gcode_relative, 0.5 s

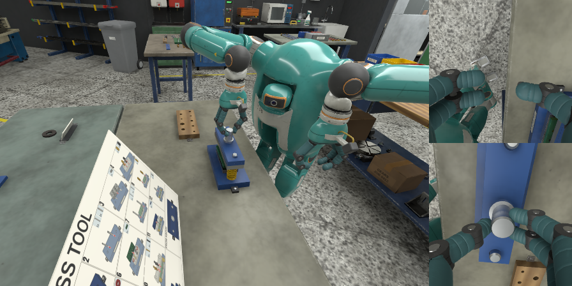R 396 43 162, 2 -1 -100, 96 -27 2, 16, tips 0 -16 145, 12 17 146, -12 16 145. L 348 330 175, 0 0 -100, 89 -45 0, 30, tips 0 24 130, 12 -23 131, -12 -23 131. Base. Camera 834 517 553, -51 -65 -57, -80 60 3

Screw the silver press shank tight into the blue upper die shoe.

T1 G91 G1 X1.0 Y2.0 Z-0.3 A0.5 B-0.1 C-49.9 S0.7
T1 M100 (thumb) 0.0 -2.2 1.4
T1 M100 (index) 0.0 1.6 1.0
T1 M100 (middle) 0.0 1.4 0.6
